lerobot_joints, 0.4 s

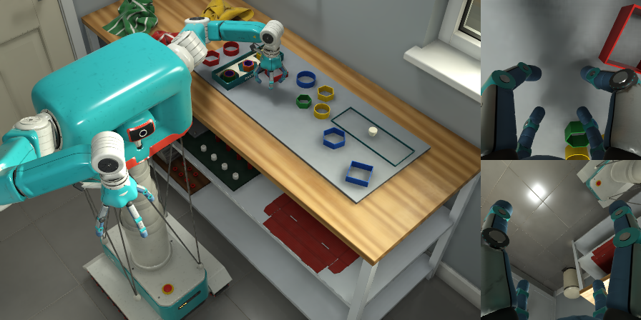R joints 108 66 -70 96 -64 105 148, 431 -241 388, 0 0 -100, 0 100 0, 126, tips 0 -73 123, 72 0 123, 0 72 123, -72 0 123. L joints -50 41 57 123 -111 104 118, 56 606 75, -1 0 -100, -76 65 1, 62, tips 0 38 123, 37 0 123, 0 -38 123, -38 0 123. Torso joints 416. Base. Camera 1206 -560 1459, -50 44 -75, 67 74 -2
{"right_j1.pos": 108.3, "right_j2.pos": 66.4, "right_j3.pos": -70.5, "right_j4.pos": 96.3, "right_j5.pos": -63.6, "right_j6.pos": 105.4, "right_j7.pos": 147.9, "right_grip.pos": 100, "right_thumb_x.pos": 0.0, "right_thumb_y.pos": -72.6, "right_thumb_z.pos": 123.2, "right_index_x.pos": 72.4, "right_index_y.pos": 0.0, "right_index_z.pos": 123.3, "right_middle_x.pos": 0.0, "right_middle_y.pos": 72.4, "right_middle_z.pos": 123.3, "right_ring_x.pos": -72.4, "right_ring_y.pos": 0.0, "right_ring_z.pos": 123.3, "left_j1.pos": -50.0, "left_j2.pos": 40.8, "left_j3.pos": 56.8, "left_j4.pos": 123.3, "left_j5.pos": -111.0, "left_j6.pos": 104.5, "left_j7.pos": 118.3, "left_grip.pos": 50, "left_thumb_x.pos": 0.0, "left_thumb_y.pos": 38.0, "left_thumb_z.pos": 122.6, "left_index_x.pos": 37.4, "left_index_y.pos": 0.0, "left_index_z.pos": 122.9, "left_middle_x.pos": 0.0, "left_middle_y.pos": -37.9, "left_middle_z.pos": 122.8, "left_ring_x.pos": -37.9, "left_ring_y.pos": 0.0, "left_ring_z.pos": 123.0, "t1.pos": 415.6, "forward.pos": 0.0, "left.pos": 0.0, "turn_left.pos": 0.0}

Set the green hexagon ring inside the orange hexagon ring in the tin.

{"right_j1.pos": 108.2, "right_j2.pos": 66.4, "right_j3.pos": -70.5, "right_j4.pos": 96.3, "right_j5.pos": -63.6, "right_j6.pos": 105.5, "right_j7.pos": 147.9, "right_grip.pos": 100, "right_thumb_x.pos": 0.0, "right_thumb_y.pos": -72.5, "right_thumb_z.pos": 123.2, "right_index_x.pos": 72.3, "right_index_y.pos": 0.0, "right_index_z.pos": 123.3, "right_middle_x.pos": 0.0, "right_middle_y.pos": 72.3, "right_middle_z.pos": 123.3, "right_ring_x.pos": -72.3, "right_ring_y.pos": 0.0, "right_ring_z.pos": 123.3, "left_j1.pos": -41.2, "left_j2.pos": 58.0, "left_j3.pos": 45.5, "left_j4.pos": 110.7, "left_j5.pos": -107.7, "left_j6.pos": 98.5, "left_j7.pos": 130.3, "left_grip.pos": 50, "left_thumb_x.pos": 0.0, "left_thumb_y.pos": 38.2, "left_thumb_z.pos": 122.6, "left_index_x.pos": 37.7, "left_index_y.pos": 0.0, "left_index_z.pos": 122.9, "left_middle_x.pos": 0.0, "left_middle_y.pos": -38.2, "left_middle_z.pos": 122.9, "left_ring_x.pos": -38.2, "left_ring_y.pos": 0.0, "left_ring_z.pos": 123.0, "t1.pos": 415.6, "forward.pos": 0.0, "left.pos": 0.0, "turn_left.pos": 0.0}
